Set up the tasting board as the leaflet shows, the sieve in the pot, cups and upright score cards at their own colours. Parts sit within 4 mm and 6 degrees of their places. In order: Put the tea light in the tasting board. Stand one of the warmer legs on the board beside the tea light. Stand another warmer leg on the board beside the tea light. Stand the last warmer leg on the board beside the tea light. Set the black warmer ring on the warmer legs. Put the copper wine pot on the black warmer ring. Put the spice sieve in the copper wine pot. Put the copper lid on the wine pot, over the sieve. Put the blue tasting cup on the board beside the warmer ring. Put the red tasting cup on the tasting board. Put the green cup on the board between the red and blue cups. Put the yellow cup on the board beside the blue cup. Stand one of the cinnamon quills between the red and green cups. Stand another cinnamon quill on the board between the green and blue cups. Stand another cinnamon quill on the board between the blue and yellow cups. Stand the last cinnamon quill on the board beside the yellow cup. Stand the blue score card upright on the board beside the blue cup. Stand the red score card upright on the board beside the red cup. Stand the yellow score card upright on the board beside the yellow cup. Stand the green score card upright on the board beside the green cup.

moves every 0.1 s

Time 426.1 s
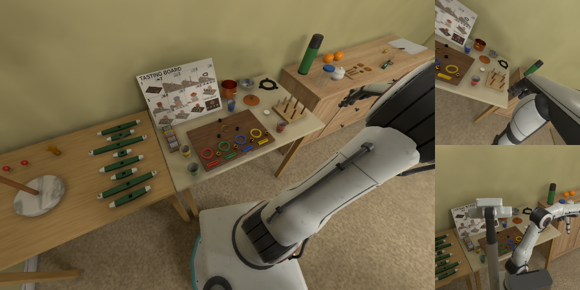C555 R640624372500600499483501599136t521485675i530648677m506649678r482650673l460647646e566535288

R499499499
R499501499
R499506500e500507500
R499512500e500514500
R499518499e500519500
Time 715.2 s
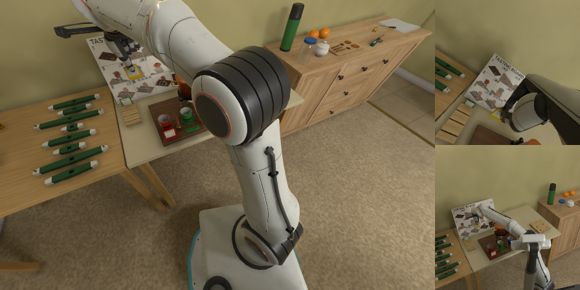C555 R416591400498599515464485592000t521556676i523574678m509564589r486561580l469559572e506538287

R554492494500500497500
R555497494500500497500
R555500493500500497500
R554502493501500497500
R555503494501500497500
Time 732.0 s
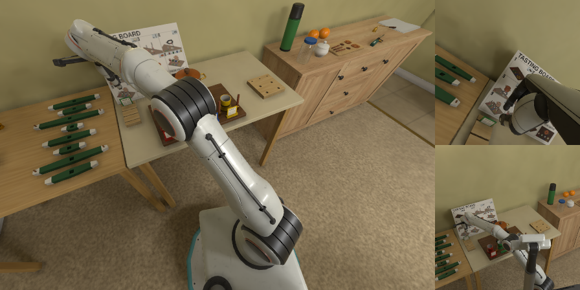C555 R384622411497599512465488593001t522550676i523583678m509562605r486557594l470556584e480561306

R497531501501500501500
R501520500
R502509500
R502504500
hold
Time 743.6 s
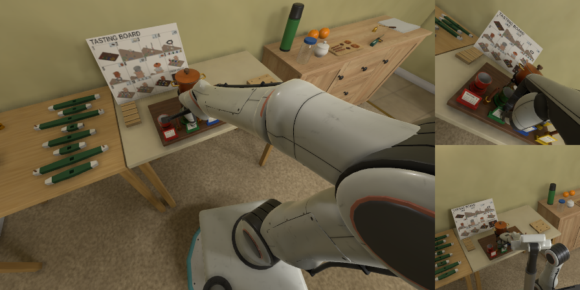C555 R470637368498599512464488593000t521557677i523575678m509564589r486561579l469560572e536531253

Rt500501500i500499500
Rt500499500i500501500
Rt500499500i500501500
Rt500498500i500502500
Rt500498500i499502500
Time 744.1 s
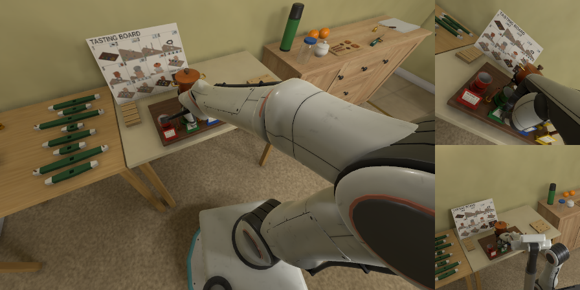C555 R470637368499599512464489593000t521555677i523577679m509564589r486561579l469560572e536531253

Rt501494499i499507499m500500503r500499502l500499502
Rt500496500i499506500m500498510r500497509l501497507
Rm500499507r500498506l501498505
Ri500501500m500499509r500496506l502497505
R501494499m500499507r500497505l501498504
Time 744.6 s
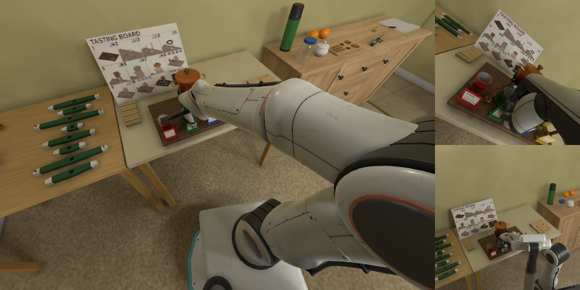C555 R470637368499599512464489593002t521549677i522583679m509563598r486558587l469556579e536531253

R501485499m500498505l501498504
R502472500t500496500i499504500m500500503r500500503
R506461503t501491500i499510500m500501502r500501502l500500502
R515459508499499499500t501486500i499515500r500501502l500501502
R529468516498498499500t500484500i499517500r500501502
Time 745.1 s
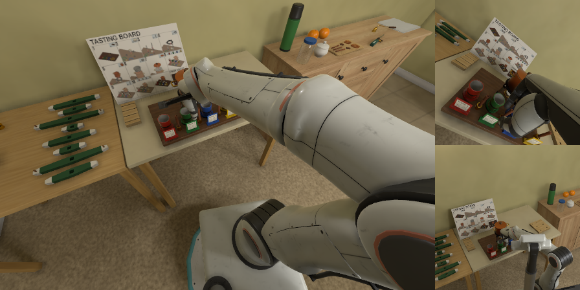C555 R473621370499599512464488593015t522541677i522593678m509562605r486556593l470555584e539532247

R540476523497498499500t500485500i500515500
R544479525497498499500i500509500
R545478525497497499500
R545478525497497499500
R545478525497497498500
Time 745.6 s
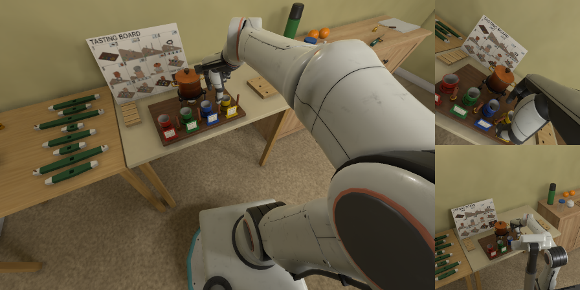C555 R496609383499600506459494591038t521526677i522607678m509562605r486557594l470555584e532531250

R545478526497497498500
R542479524497498498500
R539481522498498498500
R532484517498498498500
R522489512
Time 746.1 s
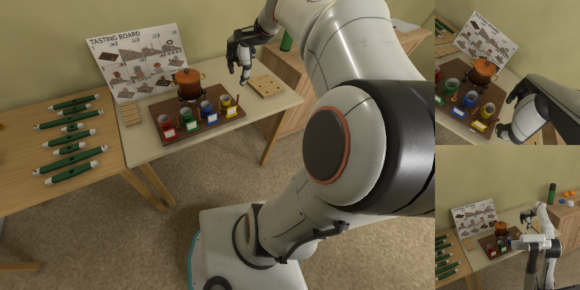C555 R517598395501600500455500589038t521526677i522607678m509562605r486557594l470555584e530530264

R512494507
R506497503
R503498500
hold
hold
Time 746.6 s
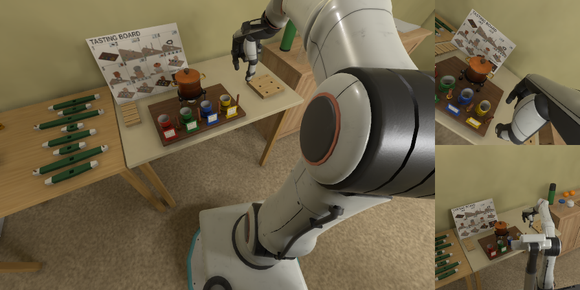C555 R521596397501600500455500589038t521526677i522607678m509562605r486557594l470555584e531530267

hold
hold
hold
hold
hold
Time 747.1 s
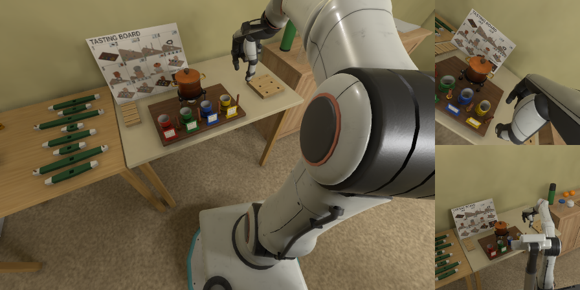C555 R521596397502600500455500589038t521526677i522607678m509562605r486557594l470555584e531530267

hold
hold
hold
hold
hold
R500499499
done
